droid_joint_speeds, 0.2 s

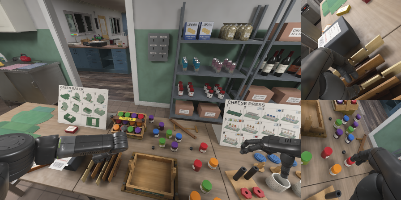R joints 104 131 -93 125 107 -70 -34, 198 -475 1072, 0 0 -100, 89 45 0, 96, tips 15 -12 123, 23 106 124, 6 106 125, -10 40 67, -21 39 60. L joints 81 17 -112 92 57 -101 147, 461 136 893, 3 6 -100, -41 -91 -7, 10, tips 15 -34 124, 23 -59 125, 6 -60 125, -10 -40 66, -22 -39 59. Torso joints 380. Base. Head -13 33. Camera 77 -23 1492, 81 -19 -55, -23 -97 0

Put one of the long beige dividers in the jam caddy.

[0.00, 0.00, 0.00, 0.00, 0.00, 0.00, 0.00, 0.00, 0.000, 0.000, 0.000, 0.000, 0.000, 0.000, 0.000, 0.000, 0.000, 0.000, 0.000, 0.000, 0.000, 0.000, 0.000, -0.03, -0.01, -0.01, -0.03, -0.02, 0.02, 0.00, 0.89, 0.000, 0.000, 0.000, 0.000, 0.000, 0.000, 0.000, 0.000, 0.000, 0.000, 0.000, 0.000, 0.000, 0.000, 0.000, 0.000, 0.000, 0.000, 0.00, 0.00, 0.00]
